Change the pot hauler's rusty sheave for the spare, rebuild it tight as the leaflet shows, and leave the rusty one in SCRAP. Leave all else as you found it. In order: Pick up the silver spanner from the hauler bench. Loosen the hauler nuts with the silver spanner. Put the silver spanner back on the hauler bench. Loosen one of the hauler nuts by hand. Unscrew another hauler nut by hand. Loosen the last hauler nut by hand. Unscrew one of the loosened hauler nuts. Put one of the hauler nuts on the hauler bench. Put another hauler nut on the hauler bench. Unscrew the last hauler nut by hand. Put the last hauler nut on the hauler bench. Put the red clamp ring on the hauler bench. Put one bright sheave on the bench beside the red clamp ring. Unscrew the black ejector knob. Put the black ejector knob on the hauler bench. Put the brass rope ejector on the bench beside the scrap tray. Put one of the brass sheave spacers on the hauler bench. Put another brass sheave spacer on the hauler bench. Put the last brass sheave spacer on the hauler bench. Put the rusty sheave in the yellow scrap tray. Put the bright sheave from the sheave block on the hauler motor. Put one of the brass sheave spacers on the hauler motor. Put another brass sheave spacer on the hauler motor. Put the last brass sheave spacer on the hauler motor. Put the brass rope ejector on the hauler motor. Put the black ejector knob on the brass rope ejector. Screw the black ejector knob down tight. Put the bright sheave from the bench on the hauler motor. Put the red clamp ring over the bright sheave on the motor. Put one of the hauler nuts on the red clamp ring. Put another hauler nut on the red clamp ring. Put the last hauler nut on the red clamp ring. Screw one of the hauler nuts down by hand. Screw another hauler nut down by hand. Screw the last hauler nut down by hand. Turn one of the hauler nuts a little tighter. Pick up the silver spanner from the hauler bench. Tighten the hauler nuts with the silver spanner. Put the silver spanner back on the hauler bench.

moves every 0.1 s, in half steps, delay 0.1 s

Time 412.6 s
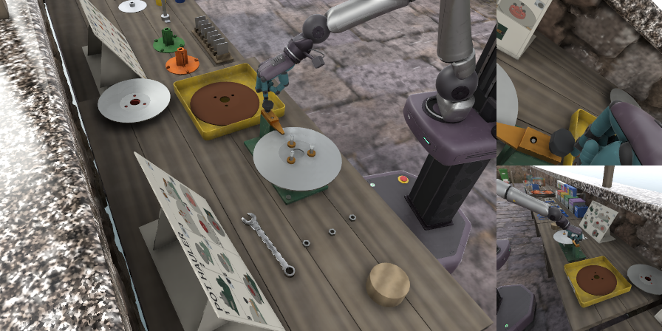C547 R518684491491600498404491473000t521544580i516555626m506543574r490540566l478539560e629599511

R514500441i500496499
R497500436i500498499
R478498453
R466500479i499505502
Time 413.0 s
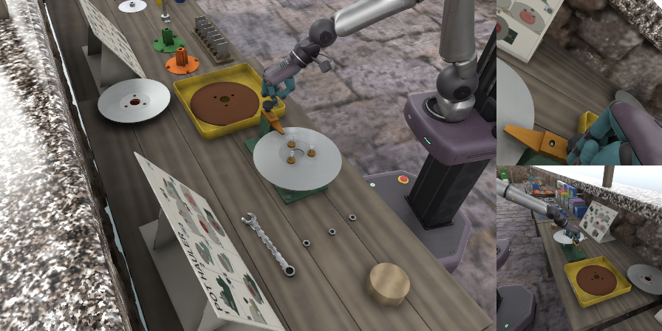C547 R521684484492600497404491472000t521544580i518542622m506543574r490540566l478539560e630598508

R463498498500500500500
R464498516i499505502
R467498534i499507503
R478498548i498508503
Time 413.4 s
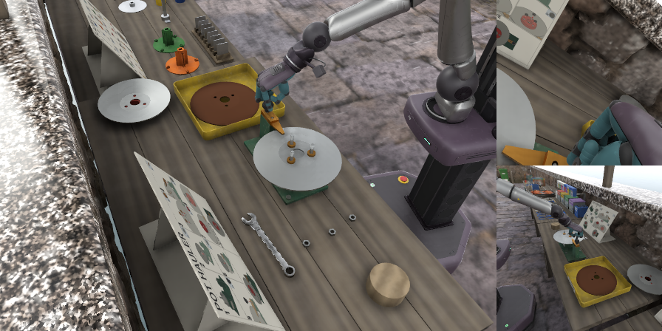C547 R516685480492600497404492472000t521544580i518544623m506543574r490540566l478539560e625601507

R492500558i498507502
R509502553i499501500
R523500539i500497499
R532498523i501495499
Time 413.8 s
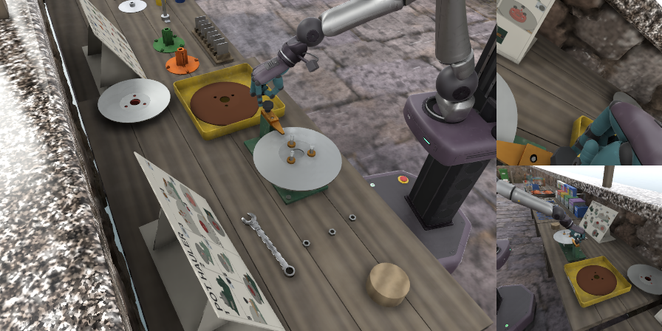C547 R514685488492600498404491472000t521544580i516555626m506543574r490540566l478539560e625601510

R539500503i501494498
R538500487
R535500470
R527500455i501493498
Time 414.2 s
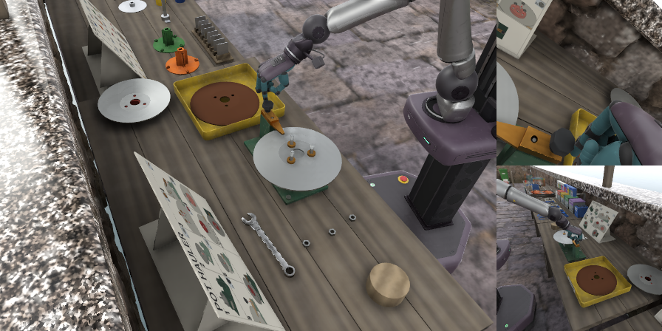C547 R518685491491600498404491473000t521544580i516554626m506543574r490540566l478539560e629599511

R512500441
R492498444i499503501
R477500461
R468500481
